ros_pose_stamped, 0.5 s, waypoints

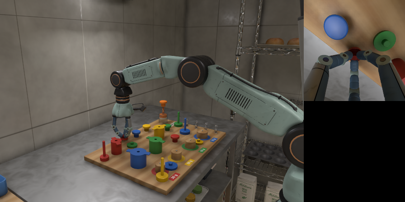R 643 40 53, 0 0 -100, -36 93 0, 9, tips 0 -12 146, 12 7 146, -10 6 146. Base. Camera -92 721 477, 62 -74 -26, -76 -64 0
pose: {position: {x: 0.6428, y: 0.0405, z: 0.0532}, orientation: {x: 0.184, y: -0.983, z: 0.002, w: 0.002}}
gripper: {position: 0.0095}
thumb: {thumb_x: 0.0000, thumb_y: -0.0125, thumb_z: 0.1464}
index: {index_x: 0.0120, index_y: 0.0070, index_z: 0.1461}
middle: {middle_x: -0.0103, middle_y: 0.0059, middle_z: 0.1463}
base: {forward: 0.0000, left: 0.0000, turn_left: 0.000}

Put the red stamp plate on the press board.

pose: {position: {x: 0.5672, y: 0.0662, z: 0.1051}, orientation: {x: 0.184, y: -0.983, z: 0.002, w: 0.003}}
gripper: {position: 0.0000}
thumb: {thumb_x: 0.0000, thumb_y: -0.0060, thumb_z: 0.1428}
index: {index_x: 0.0035, index_y: 0.0010, index_z: 0.1417}
middle: {middle_x: -0.0027, middle_y: 0.0019, middle_z: 0.1417}
base: {forward: -0.0002, left: 0.0002, turn_left: 0.000}
